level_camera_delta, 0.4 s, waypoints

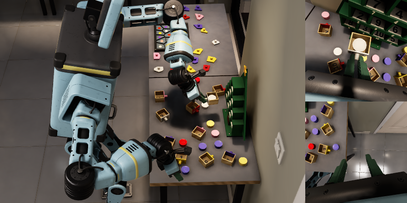R 58 1439 942, 34 94 9, 26 0 -97, 50. L 194 1494 1373, 57 82 9, 15 0 -99, 10. Base. Camera 1639, -2 74 67, 100 3 0

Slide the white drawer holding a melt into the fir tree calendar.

R500500500 L537487472500516500497
